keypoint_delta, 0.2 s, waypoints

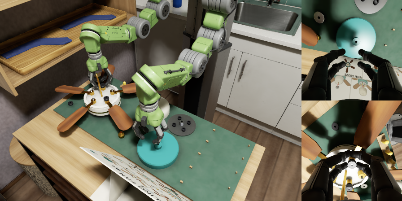R -260 678 840, 0 100 -1, 90 0 43, 0, tips 19 -7 142, 18 3 140, -18 17 146, -18 -17 146. L -20 648 495, 0 100 0, 92 0 -40, 31, tips 19 23 146, 18 -24 147, -18 -23 146, -18 24 147. Base. Camera 786, -2 69 72, 100 3 0

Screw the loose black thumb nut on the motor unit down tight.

R509499502481500513518500491t500491505i500514507m500498501r500501501 L500500501504499498496499501i500500500m500500500r500500499 B500500500
